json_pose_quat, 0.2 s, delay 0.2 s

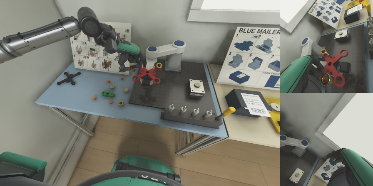R 477 -213 498, 0 -1 -100, 100 0 0, 96, tips 15 -12 123, 21 106 124, 4 106 125, -13 107 122, -28 104 102. L 480 121 185, 1 0 -100, -64 77 -1, 12, tips 18 -28 106, 17 -65 108, 6 -45 63, -10 -43 56, -22 -41 51. Base. Head 11 45. Camera 139 16 481, 59 14 -80, 19 -98 -3
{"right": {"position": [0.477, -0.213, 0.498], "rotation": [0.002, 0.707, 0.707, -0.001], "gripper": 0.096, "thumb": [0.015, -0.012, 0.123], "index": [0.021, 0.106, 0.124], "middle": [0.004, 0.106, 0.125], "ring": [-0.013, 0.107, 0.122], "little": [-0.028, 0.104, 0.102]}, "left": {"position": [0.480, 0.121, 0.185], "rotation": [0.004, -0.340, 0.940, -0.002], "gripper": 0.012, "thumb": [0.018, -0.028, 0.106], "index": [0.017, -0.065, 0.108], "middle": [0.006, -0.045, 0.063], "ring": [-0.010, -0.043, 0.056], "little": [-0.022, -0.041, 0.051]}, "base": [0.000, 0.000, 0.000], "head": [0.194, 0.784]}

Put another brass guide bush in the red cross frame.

{"right": {"position": [0.478, -0.213, 0.498]}, "left": {"position": [0.470, 0.110, 0.163], "rotation": [0.002, -0.339, 0.941, -0.003], "gripper": 0.000, "thumb": [0.018, -0.032, 0.104], "index": [0.018, -0.057, 0.104], "little": [-0.021, -0.041, 0.051]}}
